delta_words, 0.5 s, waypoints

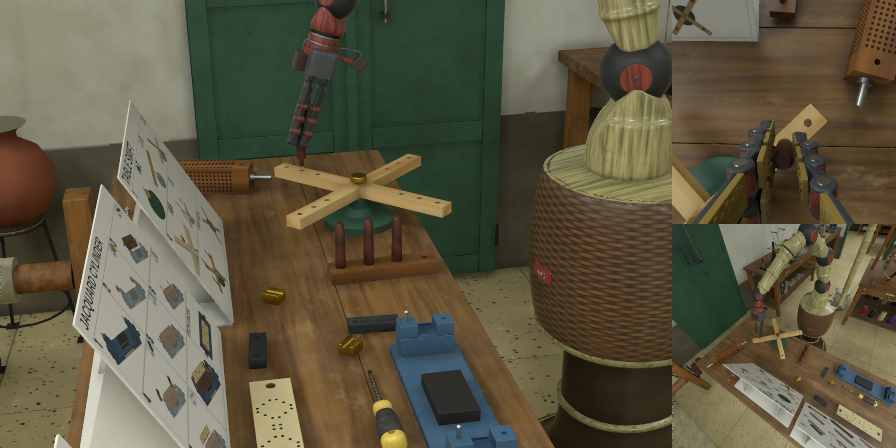R -93 599 1857, -30 95 -7, -21 1 98, 16. Base. Camera 1536, -1 39 92, 100 3 0

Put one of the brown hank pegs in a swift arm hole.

R down 20 near 1 tipaway 0 close 8 B500500500
